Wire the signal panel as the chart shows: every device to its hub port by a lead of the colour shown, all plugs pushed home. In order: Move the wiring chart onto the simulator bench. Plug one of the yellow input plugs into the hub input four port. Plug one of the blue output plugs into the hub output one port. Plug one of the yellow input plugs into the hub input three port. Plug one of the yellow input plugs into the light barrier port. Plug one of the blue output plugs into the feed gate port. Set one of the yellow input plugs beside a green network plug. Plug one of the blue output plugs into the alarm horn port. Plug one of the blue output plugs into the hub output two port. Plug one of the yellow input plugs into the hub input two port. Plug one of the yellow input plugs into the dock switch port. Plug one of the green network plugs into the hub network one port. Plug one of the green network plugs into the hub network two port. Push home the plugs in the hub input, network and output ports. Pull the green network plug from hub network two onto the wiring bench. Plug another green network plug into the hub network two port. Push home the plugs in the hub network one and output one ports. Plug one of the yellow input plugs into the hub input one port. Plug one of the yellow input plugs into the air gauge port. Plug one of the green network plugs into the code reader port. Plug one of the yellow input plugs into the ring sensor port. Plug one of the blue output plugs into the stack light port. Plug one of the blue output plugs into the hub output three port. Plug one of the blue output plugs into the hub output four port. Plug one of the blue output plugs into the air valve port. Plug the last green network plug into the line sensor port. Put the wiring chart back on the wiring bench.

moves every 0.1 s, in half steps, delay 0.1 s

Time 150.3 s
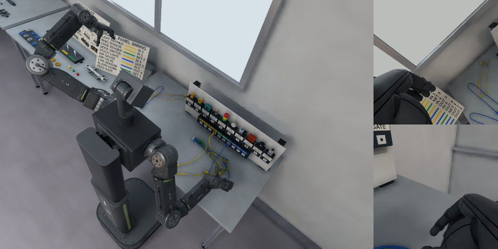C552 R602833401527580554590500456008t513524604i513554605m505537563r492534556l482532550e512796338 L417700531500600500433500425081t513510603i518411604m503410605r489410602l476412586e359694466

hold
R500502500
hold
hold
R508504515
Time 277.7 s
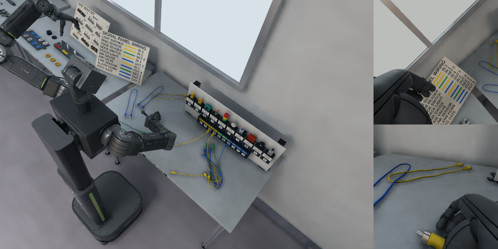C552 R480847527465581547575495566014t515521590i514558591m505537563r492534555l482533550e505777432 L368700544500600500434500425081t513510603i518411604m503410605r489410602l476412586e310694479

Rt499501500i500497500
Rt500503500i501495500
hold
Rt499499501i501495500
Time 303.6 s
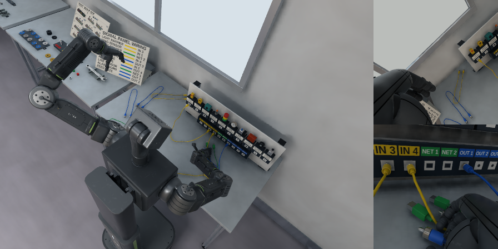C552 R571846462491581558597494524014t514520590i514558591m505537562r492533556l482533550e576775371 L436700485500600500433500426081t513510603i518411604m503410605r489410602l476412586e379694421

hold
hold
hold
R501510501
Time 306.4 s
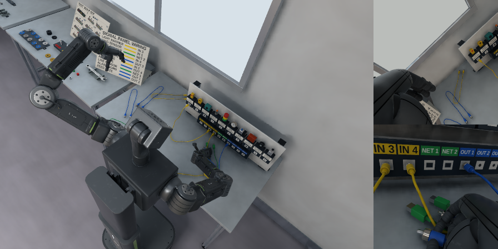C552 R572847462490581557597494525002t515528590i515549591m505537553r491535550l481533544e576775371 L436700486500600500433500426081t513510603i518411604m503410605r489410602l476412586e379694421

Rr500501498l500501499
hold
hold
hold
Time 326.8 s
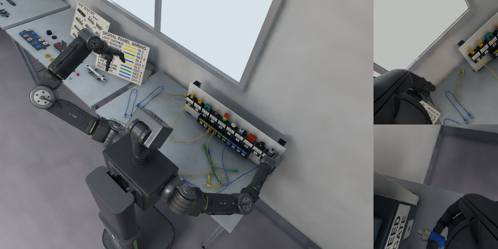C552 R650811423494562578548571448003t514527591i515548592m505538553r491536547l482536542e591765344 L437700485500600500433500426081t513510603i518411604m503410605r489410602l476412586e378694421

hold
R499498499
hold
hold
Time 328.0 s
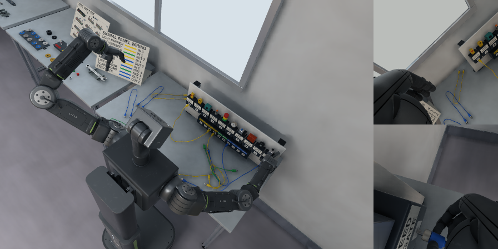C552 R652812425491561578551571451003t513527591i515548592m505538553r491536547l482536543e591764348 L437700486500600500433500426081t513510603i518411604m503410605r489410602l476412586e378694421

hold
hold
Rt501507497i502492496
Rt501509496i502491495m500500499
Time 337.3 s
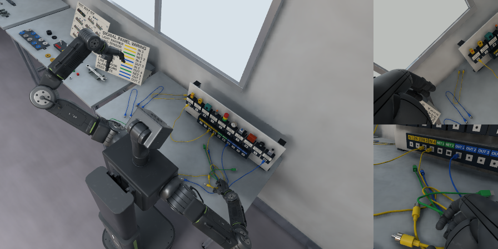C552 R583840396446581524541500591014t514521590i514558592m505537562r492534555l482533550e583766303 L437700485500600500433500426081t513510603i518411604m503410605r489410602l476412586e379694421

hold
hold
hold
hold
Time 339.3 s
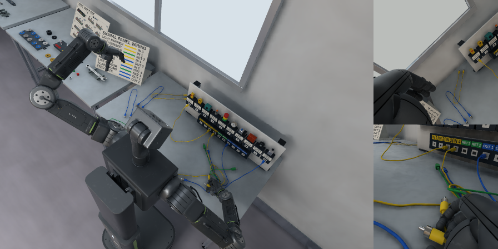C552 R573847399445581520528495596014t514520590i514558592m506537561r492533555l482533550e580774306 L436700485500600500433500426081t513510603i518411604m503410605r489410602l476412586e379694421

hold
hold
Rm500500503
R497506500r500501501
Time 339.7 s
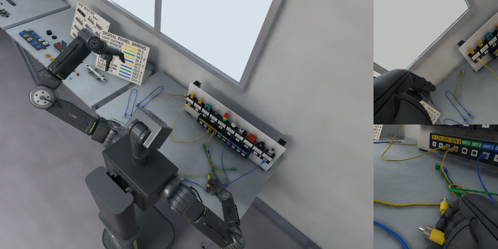C552 R573847399445581520528495596014t514521590i514558592m505536561r491533555l482533550e580774306 L436700485500600500433500426081t513510603i518411604m503410605r489410602l476412586e379694421

R499506501
R498506504t501505500i501495500m500501501
Rt500505500r501500500
Ri501495500
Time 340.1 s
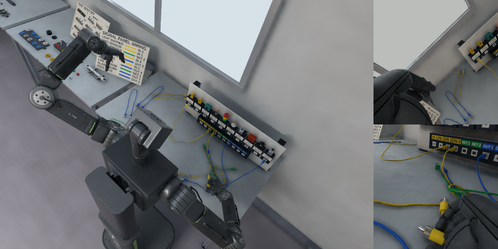C552 R573847399445581520528495596012t515521591i515556592m505536561r491534556l482533550e580774306 L436700485500600500433500426081t513510603i518411604m503410605r489410602l476412586e379694421

Ri500495500
R499506501i500495500
Rt499503500i500494500r499500500
Rt499504500i500500499
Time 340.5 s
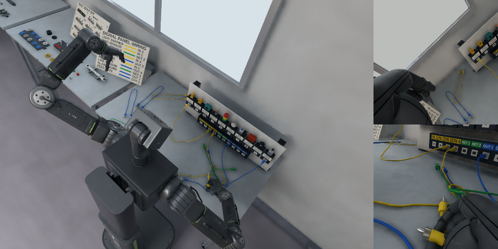C552 R573847399445581520528495596007t515524591i515551592m505536561r492534555l482533550e580774307 L436700485500600500433500426081t513510603i518411604m503410605r489410602l476412586e379694421

Rt499504500i500501499
Rt499504499
Rt499500499i500499500
Rt500503498i501495498m500500501l500500499
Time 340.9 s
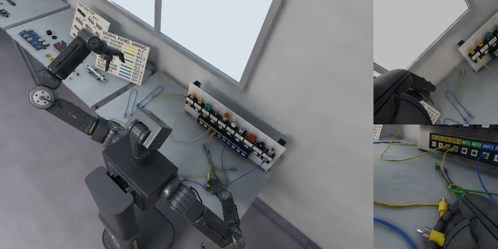C552 R573847399445581520528495596005t515526591i515551592m505536561r491534555l482533550e580774307 L436700485500600500433500426081t513510603i518411604m503410605r489410602l476412586e379694421

Rt500507496i502491496m500500498r500500498l501500498
Rt500510496i502490495
Rt500510496m500500497r500500498l501500498
Ri501491496r500500498l501500498
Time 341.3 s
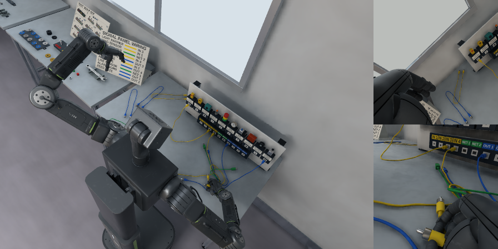C552 R573847399445581520528495596003t515527590i516548591m505537558r491534553l482533548e580774307 L436700485500600500433500426081t513510603i518411604m503410605r489410602l476412586e379694421

Rm500500497r500500498
Rt500511496r500500498l500500498
Rm500500498r500500498l500500498
Rt500511495i502491495m500500498r500500498
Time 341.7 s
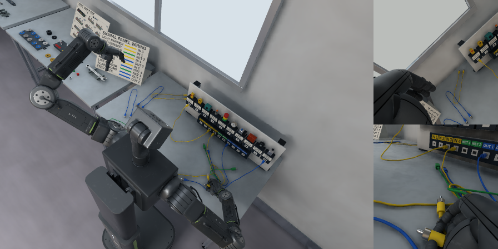C552 R573847399445581520528495596002t516527590i515548591m505537555r492534551l482533546e580774307 L436700485500600500433500426081t513510603i518411604m503410605r489410602l476412586e379694421

hold
Rm500501498r500501498l500501498
hold
hold
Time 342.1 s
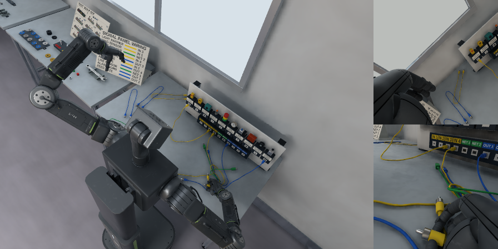C552 R573847399445581520528495596003t516527590i517548591m505537553r492534549l482534544e580774307 L436700485500600500433500426081t513510603i518411604m503410605r489410602l476412586e379694421

hold
Rr500501499l500501499
hold
hold
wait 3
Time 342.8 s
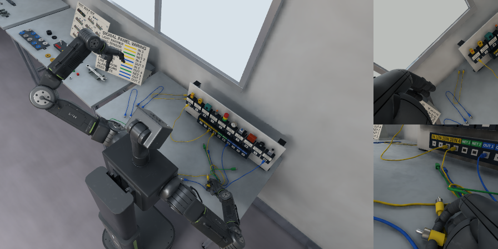C552 R573847399445581520528495596003t516527590i517548591m505538553r492535547l482535543e580775307 L436700485500600500433500426081t513510603i518411604m503410605r489410602l476412586e379694421

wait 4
R499486501t500512495i500490494r500501499
R498464504i501489494
R503430516501502501500e529454496
R505404527500504506500t501511495i502491495
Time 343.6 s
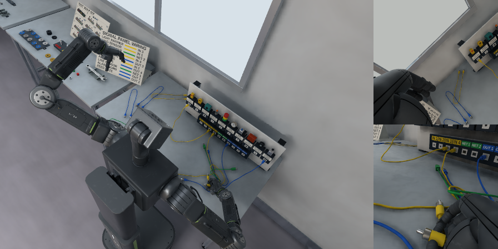C552 R573845399445581520528495596003t515527590i515548591m505538553r492536547l482535543e580774306 L437700485500600500433500426081t513510603i518411604m503410605r489410602l476412586e379694421

R511396536499512517500t501512494i502489494
R510404542498520528500
R511414546498524537500
R511420549497528542500
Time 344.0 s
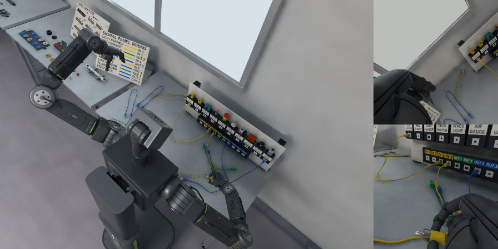C552 R574830405440576523534498594002t514528590i519547591m505538553r492536547l482535542e585766307 L437700485500600500433500426081t513510603i518411604m503410605r489410602l476412586e379694421

R513422550500528545500
R513422550503528546500
R513422550506526546500
R514420552507526544500
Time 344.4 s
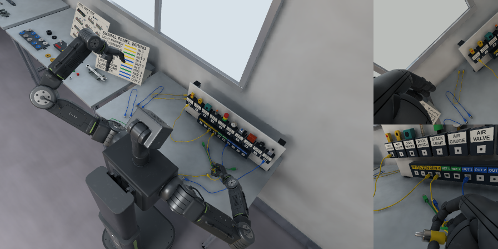C552 R576818413428561533547508588002t513528590i519547591m505538553r492536547l482535542e587764309 L437700485500600500433500426081t513510603i518411604m503410605r489410602l476412586e379694421

R513420550509526546500
R511418549511526546500
R510416545516524545500e502502511
R508412539517520541500
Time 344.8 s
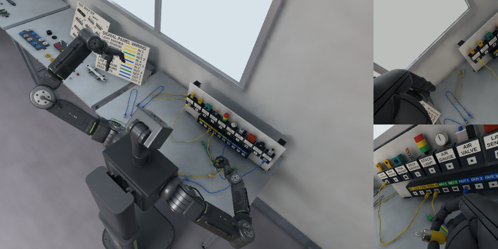C552 R578805422421541545555517582002t513528590i519547591m505538553r492536547l482535542e588765311 L437700486500600500433500426081t513510603i518411604m503410605r489410602l476412586e379694421

R507406529516514534500
R503400521517508525500
R503396513516504521500
R501392507516502515500
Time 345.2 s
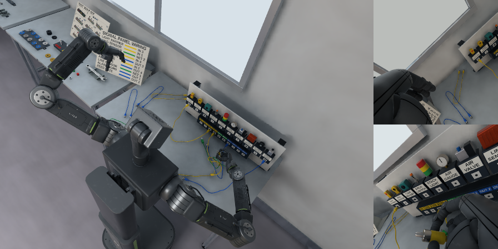C552 R579791427419522554558520579002t513528590i519547591m505538553r492536547l482535542e588764312 L437700485500600500433500426081t513510603i518411604m503410605r489410602l476412586e379694421

R501392501516500515500
R499390499516500515500
R499390499515500514500
R497384497512500511500
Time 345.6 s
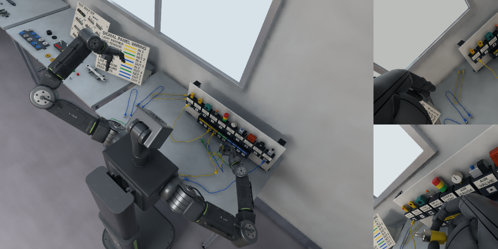C552 R579774428418511556557518580002t513528590i519547591m505538553r492536547l482535542e589761311 L437700485500600500433500426081t513510603i518411604m503410605r489410602l476412586e379694421

R499376499509500508500
R499366499e520436498
R499360499
R499358496
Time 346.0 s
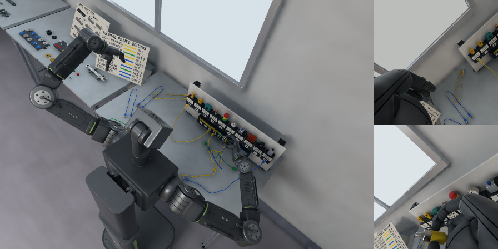C552 R579755428418506556557517581002t513528590i519547591m505538553r492536547l482535542e591755310 L437700485500600500433500426081t513510603i518411604m503410605r489410602l476412586e379694421

R497358497
R499356496
R497356497
R497358497
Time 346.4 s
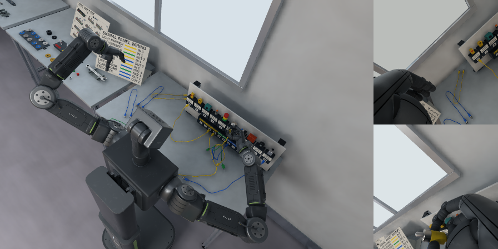C552 R579734428418505556556517581002t513528590i519547591m505538553r492536547l482535542e594745311 L437700485500600500433500426081t513510603i518411604m503410605r489410602l476412586e379694421

R497368497
R497380497
R500392497
R499400499e510462526
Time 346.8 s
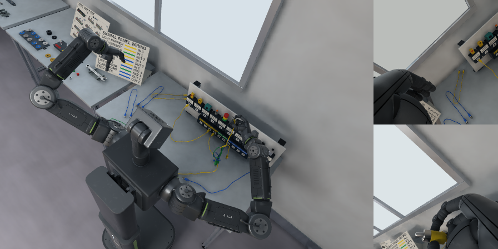C552 R579714428418505556556517581002t513528590i519547591m505538553r492536547l482535542e596738314 L437700485500600500433500426081t513510603i518411604m503410605r489410602l476412586e379694421

R499404499
R497406497
R497408497
R499408496
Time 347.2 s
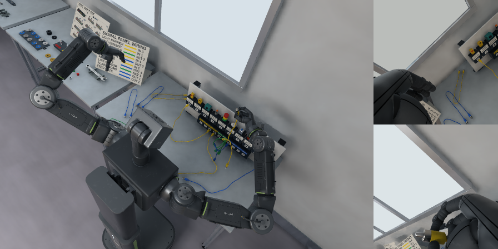C552 R579700428417505556556517581002t513528590i519547591m505538553r492536547l482535542e597733318 L437700485500600500433500425081t513510603i518411604m503410605r489410602l476412586e379694421

R497408497
R499408496
R497408497
R497408497
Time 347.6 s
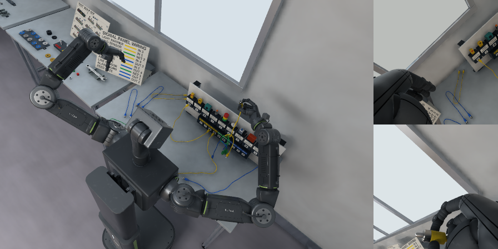C552 R579686428418505556556517581002t513528590i519547591m505538553r492536547l482535542e598727323 L437700485500600500433500426081t513510603i518411604m503410605r489410602l476412586e379694421

R497408497e498450537
R497410497
R497420497
R497436497
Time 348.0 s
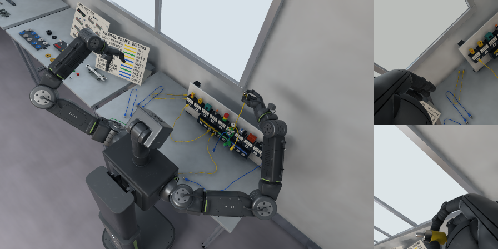C552 R579673428417505556556517581002t513528590i519547591m505538553r492536547l482535542e598721329 L437700486500600500433500425081t513510603i518411604m503410605r489410602l476412586e378694421

R497458497
hold
R499488496
hold
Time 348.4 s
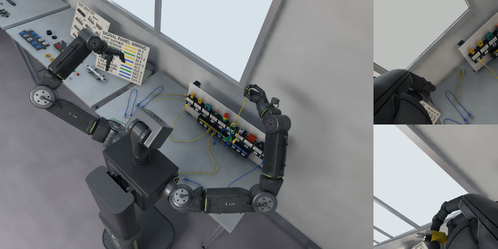C552 R579666428418505556556517581002t513528590i519547591m505538553r492536547l482535542e597716332 L437700486500600500433500426081t513510603i518411604m503410605r489410602l476412586e378694421

hold
hold
hold
hold
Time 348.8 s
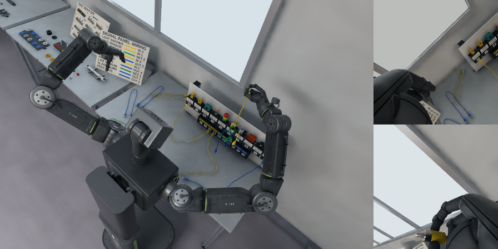C552 R579666428418505556556517581002t513528590i519547591m505538553r492536547l482535542e597716333 L437700485500600500433500426081t513510603i518411604m503410605r489410602l476412586e378694421

hold
hold
hold
hold
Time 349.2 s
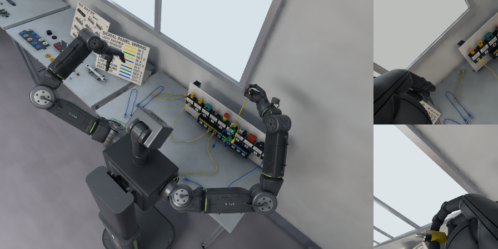C552 R579666428418505556556517581002t513528590i519547591m505538553r492536547l482535542e597716332 L437700486500600500433500426081t513510603i518411604m503410605r489410602l476412586e378694421

hold
hold
R496498496
hold
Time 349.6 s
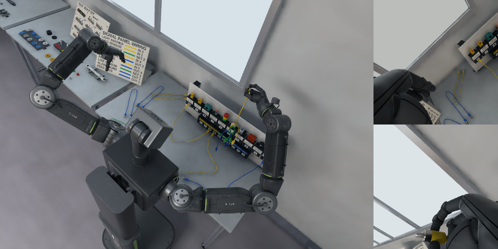C552 R579666428418505556556517581002t513528590i519547591m505538553r492536547l482535542e597716332 L437700486500600500433500426081t513510603i518411604m503410605r489410602l476412586e378694421

hold
hold
hold
hold
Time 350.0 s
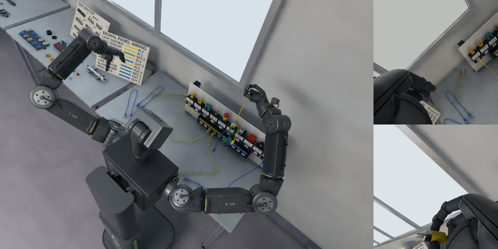C552 R579666427418505556556517581002t513528590i519547591m505538553r492536547l482535542e597716332 L437700485500600500433500426081t513510603i518411604m503410605r489410602l476412586e378694421

hold
hold
hold
hold
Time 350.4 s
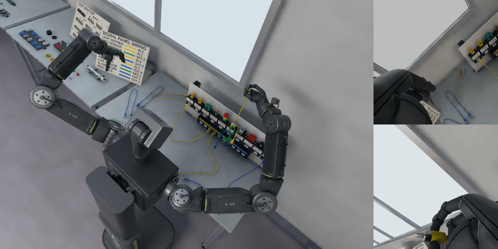C552 R579666427418505556556517581002t513528590i519547591m505538553r492536547l482535542e597716332 L437700486500600500433500426081t513510603i518411604m503410605r489410602l476412586e378694421

Rt504512495i499488493
hold
hold
hold
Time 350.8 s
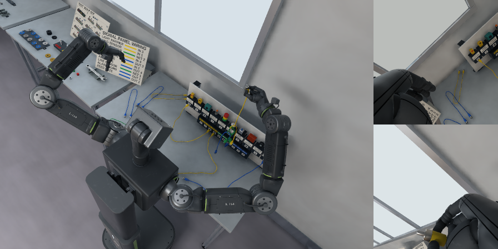C552 R579666427418505556556517581002t513528590i515548592m505538553r492536547l482535542e597716332 L437700485500600500433500426081t513510603i518411604m503410605r489410602l476412586e378694421

hold
hold
hold
hold
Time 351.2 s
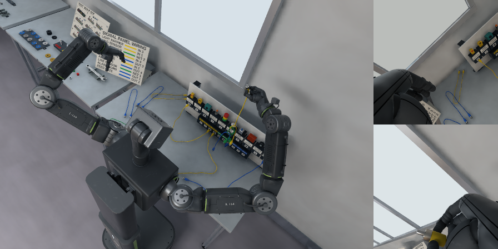C552 R579666427418505556556517581002t514527590i515548592m505538553r492536547l482535542e597716332 L437700485500600500433500426081t513510603i518411604m503410605r489410602l476412586e378694421

hold
hold
hold
Rt502512494
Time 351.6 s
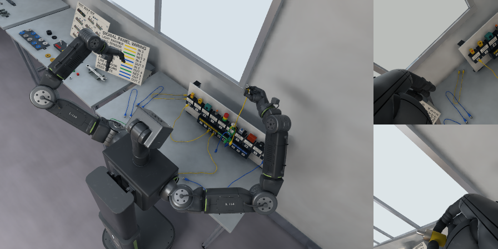C552 R579666427418505556556517581002t514527590i515548592m505538553r492536547l482535542e597716332 L437700485500600500433500426081t513510603i518411604m503410605r489410602l476412586e378694421

hold
hold
hold
Rt501512495i503488492
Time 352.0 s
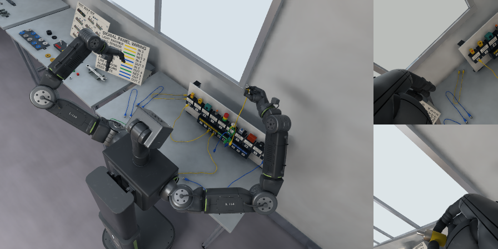C552 R579666427418505556556517581002t513528590i515548592m505538553r492536547l482535542e597716332 L437700485500600500433500426081t513510603i518411604m503410605r489410602l476412586e378694421

hold
hold
hold
hold
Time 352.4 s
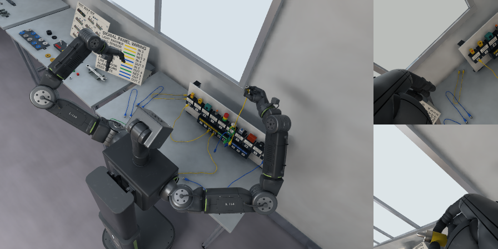C552 R579666427418505556556517581002t511528590i515548591m505538553r492536547l482535542e597716332 L437700485500600500433500426081t513510603i518411604m503410605r489410602l476412586e378694421

hold
hold
hold
hold
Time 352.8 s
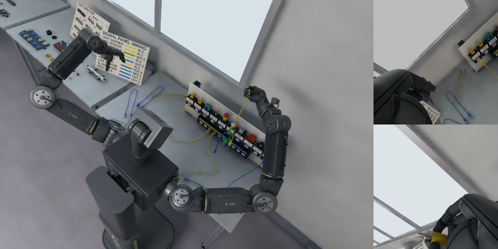C552 R579666427418505556556517581002t511528590i515548591m505538552r492536547l482535542e597716332 L437700485500600500433500426081t513510603i518411604m503410605r489410602l476412586e378694421

hold
hold
hold
hold
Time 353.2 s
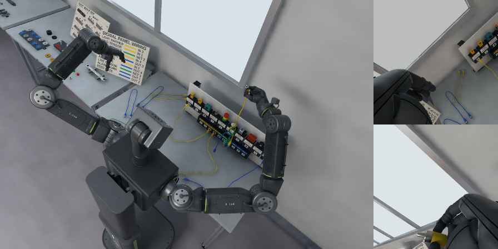C552 R579666427418505556556517581002t511527590i515547591m505538552r492536547l482535542e597716332 L437700485500600500433500426081t513510603i518411604m503410605r489410602l476412586e378694421

hold
hold
hold
hold
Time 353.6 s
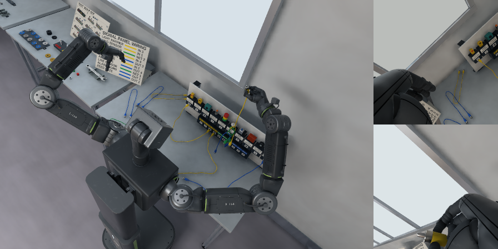C552 R579666427418505556556517581002t511527590i515547591m505538552r492536547l482535542e597716332 L437700485500600500433500426081t513510603i518411604m503410605r489410602l476412586e378694421

hold
Rt502512494
hold
hold
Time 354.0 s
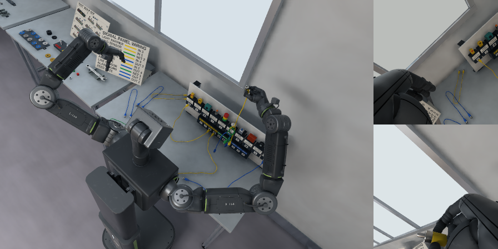C552 R579666427418505556556517581002t511528590i515547591m505538552r492536547l482535542e597716332 L437700485500600500433500426081t513510603i518411604m503410605r489410602l476412586e378694421

hold
hold
hold
hold
